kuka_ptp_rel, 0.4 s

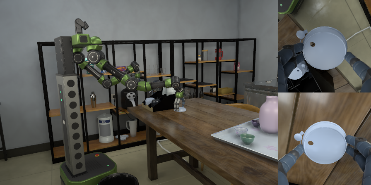R joints 45 46 52 35 -78 119, 602 -659 844, 0 0 -100, -97 -26 0, 78, tips 0 -48 146, 12 47 147, -12 47 147. L joints -26 38 88 -35 -101 -134, 644 15 965, 0 0 -100, 82 57 0, 77, tips 0 47 146, 12 -47 147, -12 -45 147. Torso joints 549. Base. Camera -600 -1863 1276, 55 82 -17, 83 -56 -5

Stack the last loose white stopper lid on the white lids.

R: PTP_REL {A1 0.08, A2 0.02, A3 -0.07, A4 0.08, A5 -0.01, A6 -0.09}
R: GRIP(63.3)
L: PTP_REL {A1 -4.62, A2 2.59, A3 -6.07, A4 -1.23, A5 0.98, A6 4.51}
L: GRIP(61.8)
